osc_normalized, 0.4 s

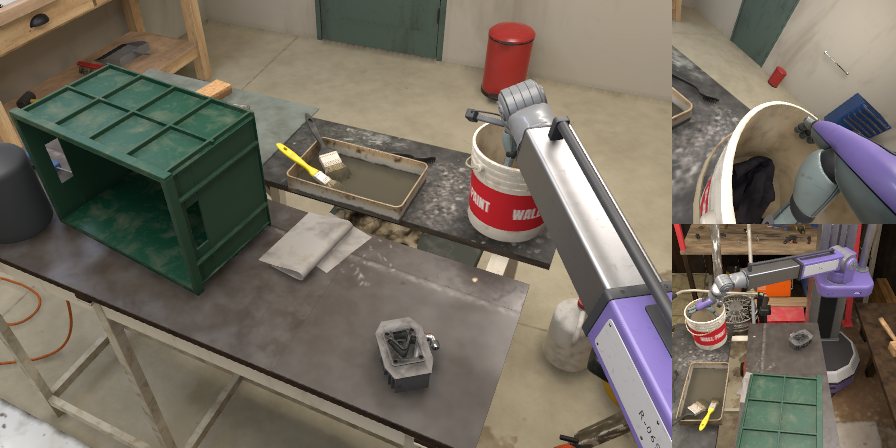R 486 -741 130, 0 0 -100, 0 -100 0, 93, tips 14 -29 111, 21 126 102, 4 127 106, -12 128 104, -31 121 81. Camera 343 298 856, 36 -66 -66, -89 -44 -4

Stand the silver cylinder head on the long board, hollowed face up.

[0.000, 0.000, 0.000, 0.000, 0.000, 0.000, -1.00, 0.000, -0.036, -0.030, 0.002, 0.020, -0.013, 0.001, 0.016, -0.015, -0.003, 0.021, -0.021, -0.004, 0.008, -0.015]
